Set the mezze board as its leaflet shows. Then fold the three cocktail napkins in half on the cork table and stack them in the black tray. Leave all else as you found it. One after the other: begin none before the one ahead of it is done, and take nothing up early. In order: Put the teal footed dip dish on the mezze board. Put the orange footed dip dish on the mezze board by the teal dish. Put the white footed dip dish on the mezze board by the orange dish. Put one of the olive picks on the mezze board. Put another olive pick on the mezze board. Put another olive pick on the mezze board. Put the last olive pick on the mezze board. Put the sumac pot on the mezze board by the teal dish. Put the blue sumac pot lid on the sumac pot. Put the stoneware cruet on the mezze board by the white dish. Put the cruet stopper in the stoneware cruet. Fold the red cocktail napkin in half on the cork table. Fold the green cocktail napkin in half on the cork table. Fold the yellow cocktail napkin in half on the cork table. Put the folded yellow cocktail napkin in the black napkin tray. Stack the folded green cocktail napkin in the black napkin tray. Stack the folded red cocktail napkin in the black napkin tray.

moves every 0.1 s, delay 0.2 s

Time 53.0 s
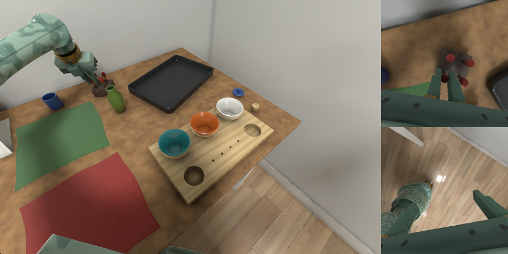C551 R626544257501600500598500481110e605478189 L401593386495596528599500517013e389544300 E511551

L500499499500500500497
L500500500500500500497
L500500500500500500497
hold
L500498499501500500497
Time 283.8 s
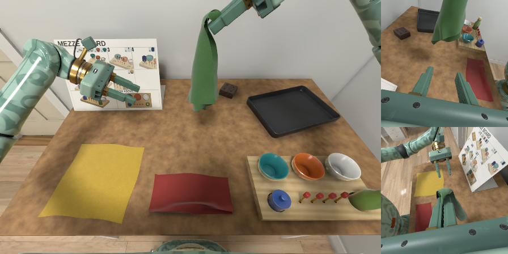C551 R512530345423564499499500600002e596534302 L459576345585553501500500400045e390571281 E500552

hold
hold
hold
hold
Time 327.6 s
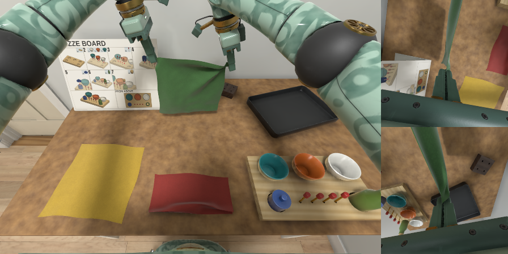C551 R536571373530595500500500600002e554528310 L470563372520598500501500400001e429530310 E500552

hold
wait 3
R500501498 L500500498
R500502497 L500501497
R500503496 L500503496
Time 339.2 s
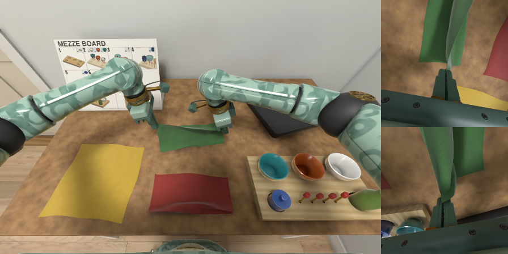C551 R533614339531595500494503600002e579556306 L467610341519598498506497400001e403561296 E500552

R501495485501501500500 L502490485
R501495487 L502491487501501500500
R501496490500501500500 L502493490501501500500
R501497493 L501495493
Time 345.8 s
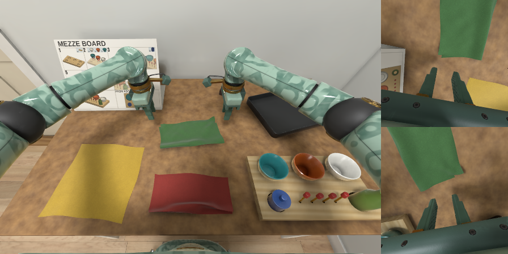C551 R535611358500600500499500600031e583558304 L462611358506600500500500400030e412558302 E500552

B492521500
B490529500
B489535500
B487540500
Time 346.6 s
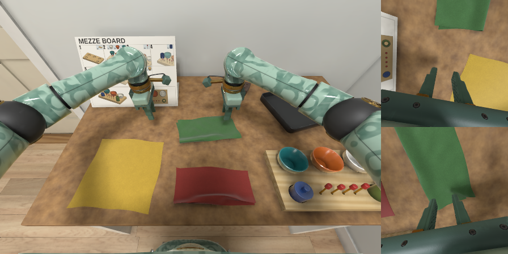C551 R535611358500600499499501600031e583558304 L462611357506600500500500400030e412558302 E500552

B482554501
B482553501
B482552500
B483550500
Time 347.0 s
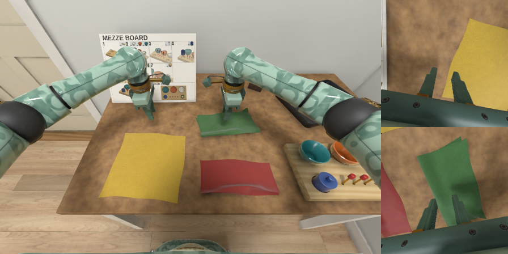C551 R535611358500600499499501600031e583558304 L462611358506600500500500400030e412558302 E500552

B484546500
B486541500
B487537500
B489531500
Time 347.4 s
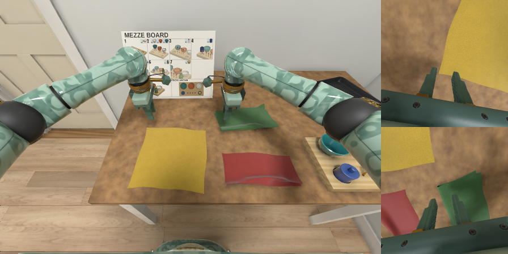C551 R536611358500600500499500600031e584558304 L462611358507600500500500400030e413558302 E500552

B492524501
B495517501
R501500500500500501500 B497510500
R501500500
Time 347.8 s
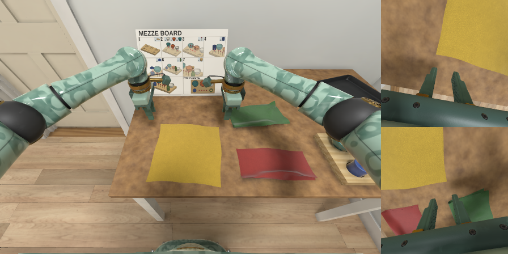C551 R536611358500600500499500600031e584558304 L462611358507600500500500400030e413558302 E500552

hold
hold
hold
hold
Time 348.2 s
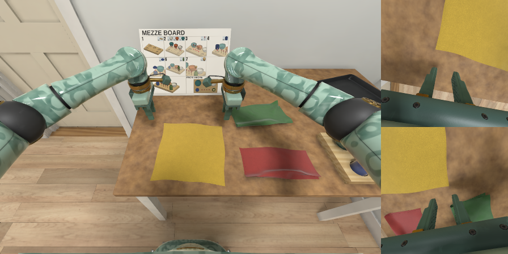C551 R535611358500600500499500600031e583558304 L462611358507600500500500400030e412558302 E500552

hold
hold
R499501496500500500540 L501501497500500500540
R498503492500501500540 L503503493500501500540
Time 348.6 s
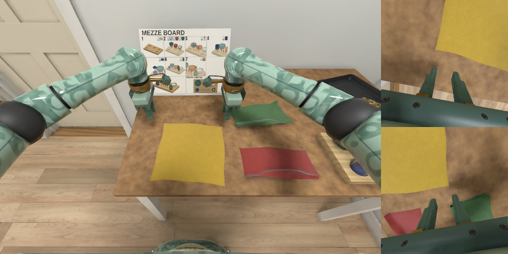C551 R535611358500600500499500600031e583558304 L462611358506600500500500400030e412558302 E500552

R497505486500502500530 L505506487500502501528
R496507481500502500500 L507507483500502502500
R495510476500502500500 L509509480500502502500
R494511474500503500500 L510511478500503501500
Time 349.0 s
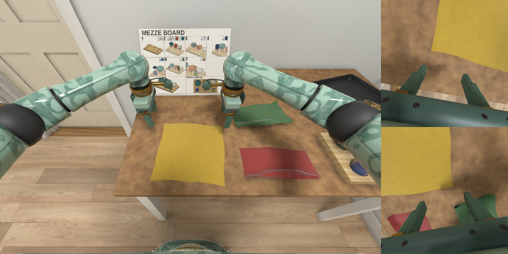C551 R534613354500600500501500600075e585559303 L463613354505600500499500400076e411559301 E500552

R494511474500503500500 L510512476500503501500
R493511473500503500500 L510511476500503502500
R494511473500503500500 L510511477500503502500
R494511474500503500500 L510511477500503502500
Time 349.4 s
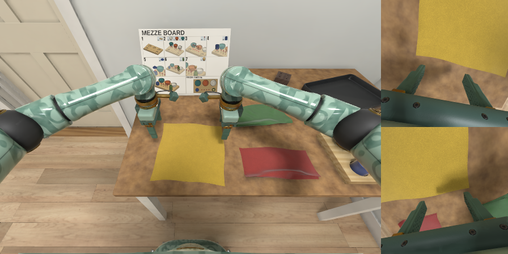C551 R532618343500600500505500600075e589562300 L467618345503600500495501400076e410562299 E500552

R494511475499502500500 L509510478
R495509478499502500500 L508509481499502501500
R496506484 L506507486499502501500
R497504490500501500500 L504504491
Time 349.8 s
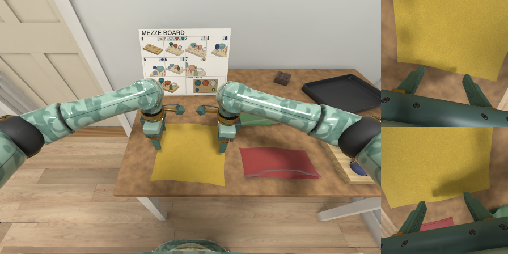C551 R529622333500600500509500600075e592565298 L471622336501600501492501400076e410565298 E500552

R499501495 L502501496
R500500498 L501500498
hold
hold
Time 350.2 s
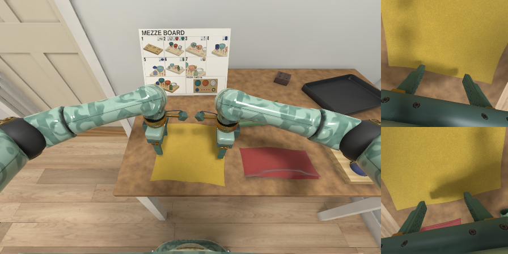C551 R528624329500600500510500599075e593566297 L473624333500600500490500401076e410566298 E500552

R500502500500500500504 L500502500500500500503
R500505500 L500505501
R499510500 L501510501
R499514500 L501514501
R500516500500501500500 L501516500500501500500
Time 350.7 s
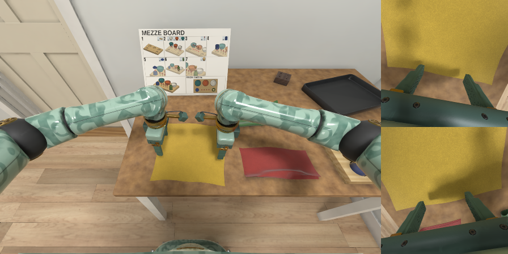C551 R528625329500600500510500599079e593567297 L473625333500600500490500401079e410567298 E500552

R500515500 L501515501
R500511500 L501511500
R500508500 L501508500
hold
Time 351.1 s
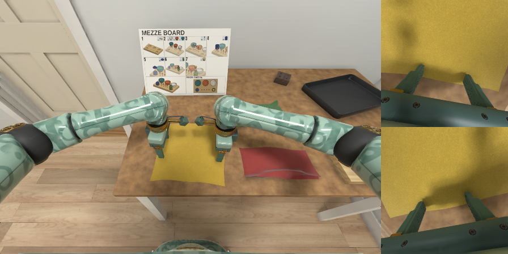C551 R528631330500600500511500599079e591570295 L473631333500600499489499401079e412570297 E500552

L500502500
hold
hold
R500503500500500500497 L500502500500500500497
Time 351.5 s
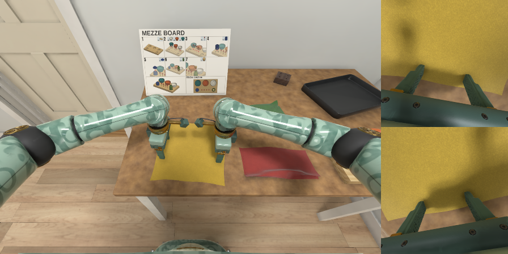C551 R528633330500600500511500599079e591571295 L473633334500600500489500401079e413571297 E500552

R500502500 L500501500
L500501500499500500497
R500502500500500500497
L500501499500500500497
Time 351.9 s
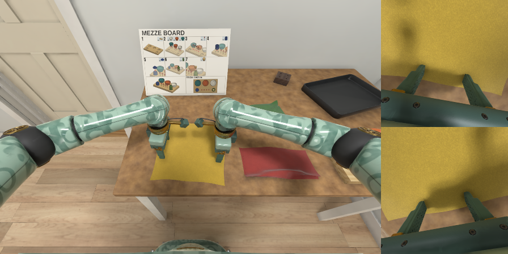C551 R528633330500600500511500599077e591571295 L473633334500600500489500401074e413571297 E500552

R500502499500500500497
L500501499499500500497
R500502499500500500497
L500501499500500500497
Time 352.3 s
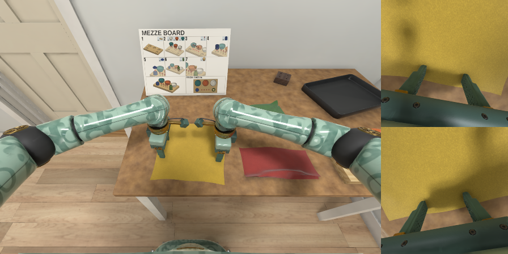C551 R528633330500600500511500599072e591571295 L474633334499600500489500401069e413571297 E500552

R500502500500500500497
L500501499499500499497
R501502500500500500497
L500501500500500500497
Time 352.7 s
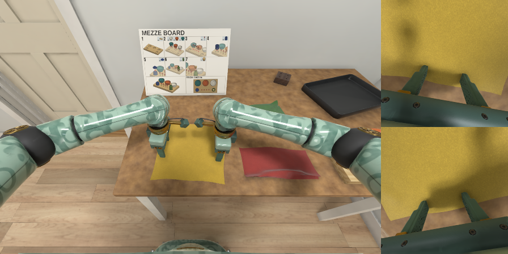C551 R528633330500600500511500599067e591571295 L474633334499600500489500401063e413571297 E500552

R501502499500500500497
L500501499500500500497
R500502500500500500497
L500501500499500500497
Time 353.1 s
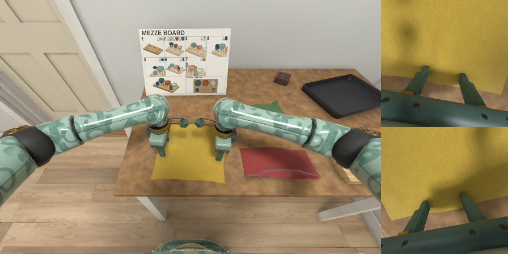C551 R528633330500600500511500599062e591571295 L474633334500600500489500401058e413571297 E500552

R501502500500500500497
L500501500500500500497
R501502499500500500497
L500501499500500500497
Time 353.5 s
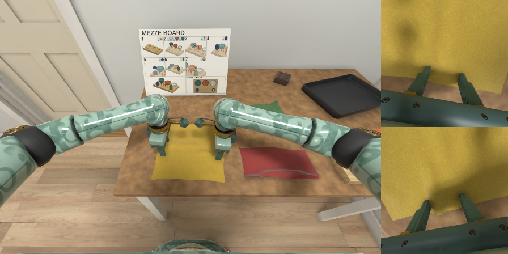C551 R528633330500600500511500599058e591571295 L474633334500600500489500401052e413571297 E500552

R501502500500500500497
L500501499500500500497
R501502500500500500497
L500501500499500500497
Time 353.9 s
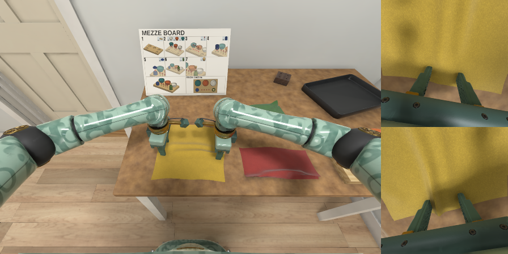C551 R528633330500600500511500599053e591571295 L474633334500600500489500401047e413571297 E500552

R501502499500500500497
L500501500500500500500
R501502500500500500497
hold
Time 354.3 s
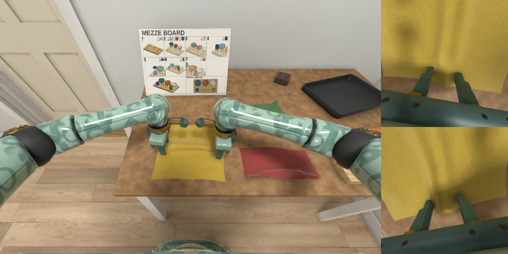C551 R528633330500600500511500599048e591571295 L474633334500600500489500401044e413571297 E500552

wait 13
R501502500500500499497 L500501500500500500497
R501502500500500499496 L500501500500500500496
R501502500500500500508
L500501499500500500497
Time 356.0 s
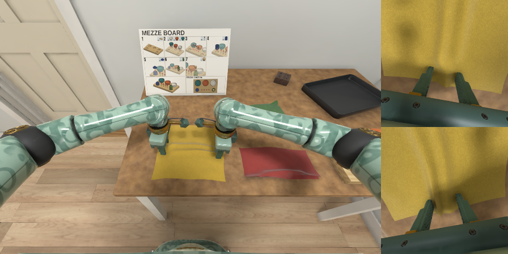C551 R528633330500600500511500599046e591571295 L474633334500600500489500401042e413571297 E500552

hold
R501502499500500500508 L499501499499500500497
hold
L500501500500500500497
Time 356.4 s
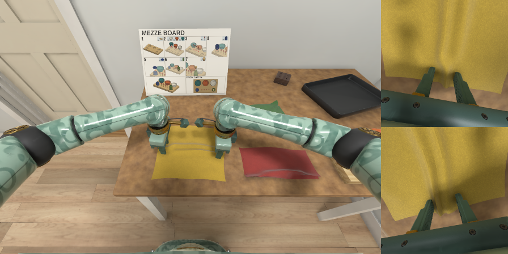C551 R528633330500600500511500599044e591571295 L474633334499600501489500401038e413571297 E500552

R501502500500500499508
L500501499500500500497
R501502500500500500508
L500501500500500500497
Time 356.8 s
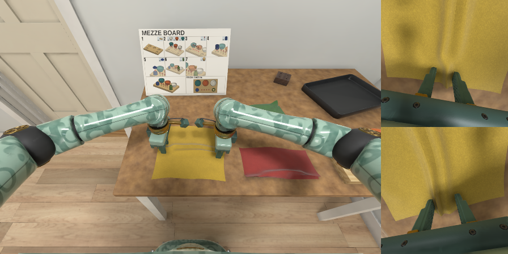C551 R528633330500600500511500599042e591571295 L474633334500600500489500401033e413571297 E500552

R501502500500500500508
L499501500499500500497
R500502500500500500508
L500501500500500500497
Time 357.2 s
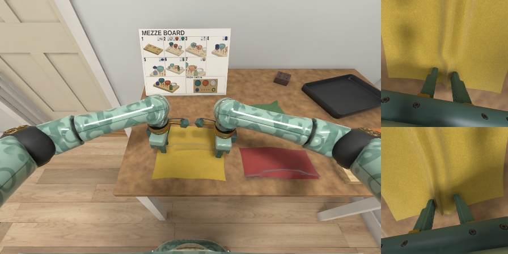C551 R528633330500600500511500599039e591571295 L474633334500600501489500401027e413571297 E500552

R501502499500500500508
hold
R501502500500500500508
hold
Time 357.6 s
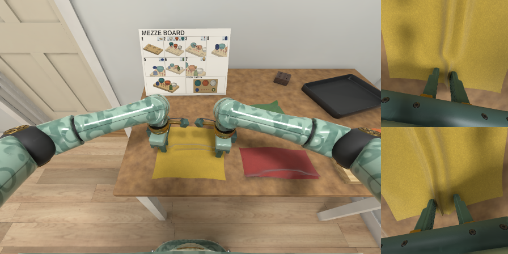C551 R528633330500600500511500599036e591571295 L474633334500600500489500401022e413571297 E500552

R501502500500500499508
hold
R501502500500500500508
hold
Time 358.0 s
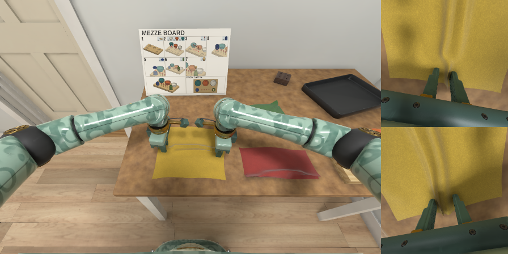C551 R528633330500600500511500599033e591571295 L474633334500600500489500401022e413571297 E500552

R501502499500500500508
hold
R500502500500500500508
hold
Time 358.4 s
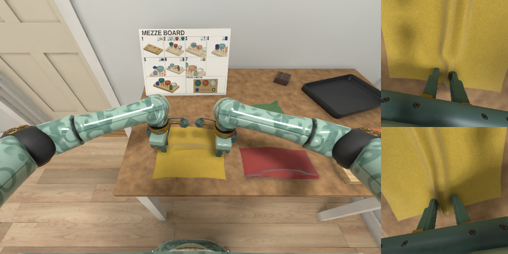C551 R528633330500600500511500599030e591571295 L474633334500600500489500401022e413571297 E500552

R501502500500500500508
hold
R501502500500500500508
hold
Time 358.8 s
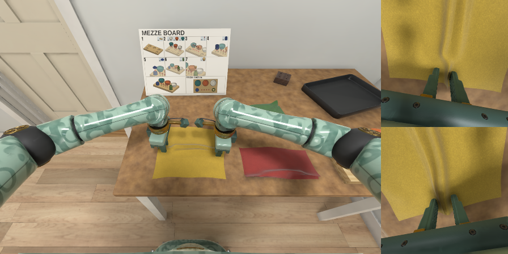C551 R528633330500600500511500599027e591571295 L474633334500600500489500401022e413571297 E500552

R501502499500501500508
hold
R501502500500500499508
hold
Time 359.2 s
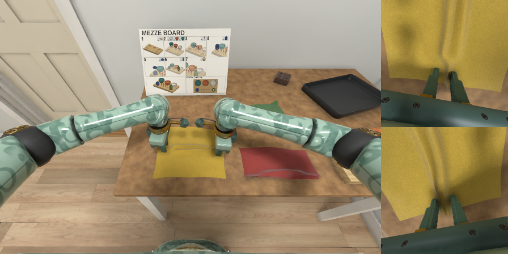C551 R528633330499600500511500599024e591571295 L474633334500600500489500401022e413571297 E500552

R501502500500500500508
hold
hold
hold
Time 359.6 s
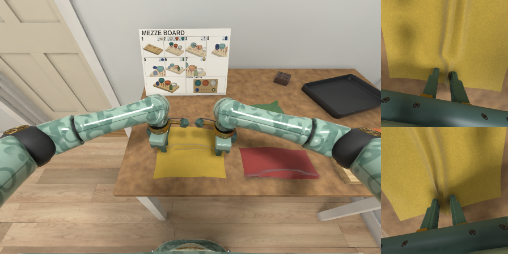C551 R528633330500600500511500599022e591571295 L474633334500600500489500401022e413571297 E500552

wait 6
R501502499500500500507 L499501499500500500497
hold
R501502500500500500507
L500501500499500500497
R501502500500500499507
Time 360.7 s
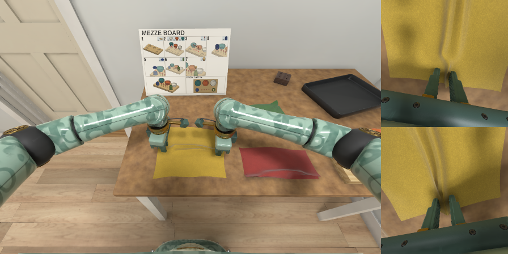C551 R528633330499600500511500599017e591571295 L474633334500600500489500401019e413571297 E500552

L500501500500500500497
R501502500500500500507
L500501499500500500497
R501502500500500500507
